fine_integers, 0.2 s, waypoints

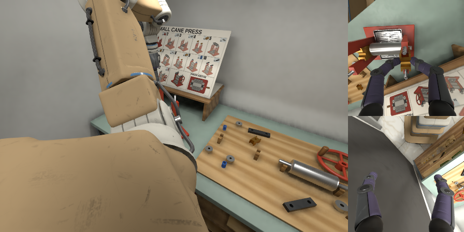R 346 -216 298, 0 0 -100, 0 100 0, 126, tips 0 -74 146, 0 74 147. L 61 708 185, 0 -1 -100, -32 95 -1, 17, tips 0 16 146, 0 -17 146. Base. Head 80 36. Camera 45 89 479, 14 79 -59, 99 -17 0
34645,-21568,29797,-6,-31402,-20,12610,0,-7440,14611,0,7365,14673,6128,70763,18480,-5134,30990,-94,1682,0,1612,14570,0,-1731,14644,0,0,0,13989,6316

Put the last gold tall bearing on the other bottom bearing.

34632,-21547,29815,-7,-31403,-9,12610,0,-7436,14613,0,7360,14675,6113,70779,15861,-5148,30991,-69,184,0,62,13900,0,739,13564,5,7,0,13985,6315
